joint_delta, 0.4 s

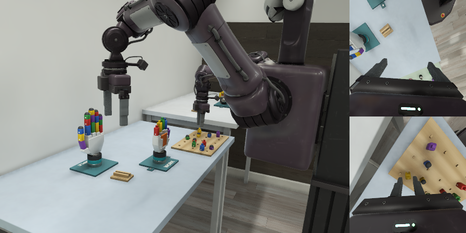R joints 114 48 -134 65 -72 25 53, 559 -451 69, 0 0 -100, -79 61 0, 27. L joints 160 43 -147 105 -81 43 -163, 444 310 271, 0 0 -100, -91 41 0, 110. Torso joints 626. Base. Camera -105 860 466, 52 -82 -24, -84 -54 5

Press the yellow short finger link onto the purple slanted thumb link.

R455500517491527485481500 L499500500500501499501500 B500500500
